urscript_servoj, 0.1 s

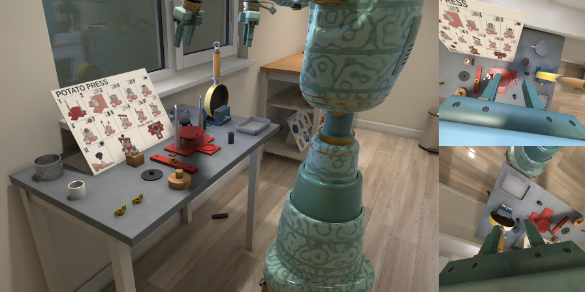R joints 82 25 -78 106 118 -115 77, 417 -52 1124, 6 9 -99, -66 75 3, 50. L joints 95 46 -92 101 -132 92 27, 535 221 1146, 34 -2 -94, -5 -100 0, 46. Torso joints 456. Base. Camera -235 1191 1312, 48 -77 -42, -84 -54 1
servoj([1.4267, 0.4290, -1.3667, 1.8584, 2.0659, -2.0144, 1.3386]) # right
rq_move(139) # right
servoj([1.6571, 0.7944, -1.6077, 1.7583, -2.3045, 1.6141, 0.4676]) # left
rq_move(149) # left
set_torso([0.456])
set_base([0.000, 0.000, 0.0000])

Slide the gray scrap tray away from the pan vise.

servoj([1.3079, 0.4564, -1.3627, 1.9424, 1.9451, -1.9754, 1.2043]) # right
rq_move(168) # right
servoj([1.6593, 0.7942, -1.6078, 1.7587, -2.3046, 1.6163, 0.4672]) # left
set_torso([0.455])
set_base([0.000, 0.000, 0.0001])
